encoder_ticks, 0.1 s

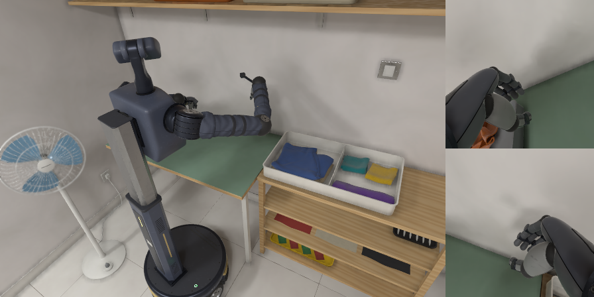R joints 67 25 -61 75 63 -50 38, 699 -34 1112, 3 47 -88, 97 21 15, 21, tips 15 28 124, 21 65 125, 4 65 125, -13 65 121, -27 67 109. L joints 24 56 -42 106 6 -66 74, 567 379 952, 24 13 -96, -87 -42 -27, 34, tips 15 -23 125, 21 -71 125, 4 -72 125, -13 -72 122, -28 -74 109. Torso joints 813. Base. Camera -480 -988 1880, 55 58 -60, 68 -73 -9
2815,2338,1357,2906,2759,1479,2480,21,15,28,124,21,65,125,4,65,125,-13,65,121,-27,67,109,2320,2684,1570,3251,2117,1295,2895,34,15,-23,125,21,-71,125,4,-72,125,-13,-72,122,-28,-74,109,813,0,0,2048

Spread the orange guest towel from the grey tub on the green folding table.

2815,2338,1357,2906,2758,1479,2480,21,15,28,124,21,65,125,4,66,125,-13,65,121,-27,67,109,2262,2722,1575,3252,2071,1303,2945,34,15,-23,125,21,-72,125,3,-72,125,-13,-72,122,-27,-74,109,813,0,0,2048
